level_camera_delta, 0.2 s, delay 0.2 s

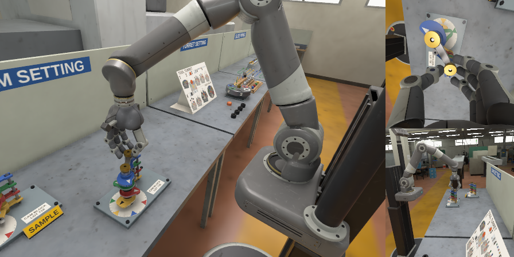R -185 446 593, 0 100 0, -92 0 39, 26, tips 0 -25 176, 30 14 175, 0 25 179, -30 14 176. Base. Camera 1482, 4 50 87, 100 -9 0

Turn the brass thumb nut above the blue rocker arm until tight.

R497499500500596500484t500514496i500501500m500488497r500501500 B500500500
